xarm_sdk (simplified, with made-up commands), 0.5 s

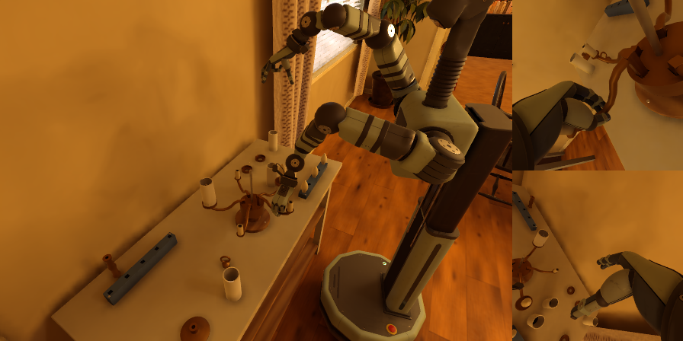R 554 -13 1332, 0 0 -100, 100 0 0, 81, tips 13 -11 103, 20 89 104, 5 90 105, -9 34 55. L 496 182 893, -1 1 -100, -28 -96 0, 7, tips 13 -29 104, 20 -48 105, 6 -48 105, -8 -36 47. Base. Camera 362 908 1642, 23 -77 -60, -96 -27 -2
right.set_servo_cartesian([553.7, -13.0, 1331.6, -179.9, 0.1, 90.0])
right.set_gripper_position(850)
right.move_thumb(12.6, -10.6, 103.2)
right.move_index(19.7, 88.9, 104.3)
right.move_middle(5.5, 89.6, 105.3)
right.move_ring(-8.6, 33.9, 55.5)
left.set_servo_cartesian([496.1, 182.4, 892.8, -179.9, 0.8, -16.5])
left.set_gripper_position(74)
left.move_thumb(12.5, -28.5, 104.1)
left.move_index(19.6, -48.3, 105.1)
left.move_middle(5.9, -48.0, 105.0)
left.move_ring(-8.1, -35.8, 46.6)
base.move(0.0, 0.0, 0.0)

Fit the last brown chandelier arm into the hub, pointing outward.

right.set_servo_cartesian([554.2, -13.0, 1331.4, -179.9, 0.1, 90.0])
right.move_thumb(12.5, -10.3, 103.3)
right.move_index(19.8, 89.0, 104.3)
right.move_ring(-8.7, 33.9, 56.2)
left.set_servo_cartesian([496.2, 182.7, 888.8, -179.9, 0.6, -16.5])
left.set_gripper_position(0)
left.move_thumb(13.8, -42.7, 99.1)
left.move_index(18.5, -42.2, 102.9)
left.move_middle(5.0, -39.8, 101.1)
left.move_ring(-8.1, -35.8, 46.5)
base.move(0.1, 0.1, 0.0)
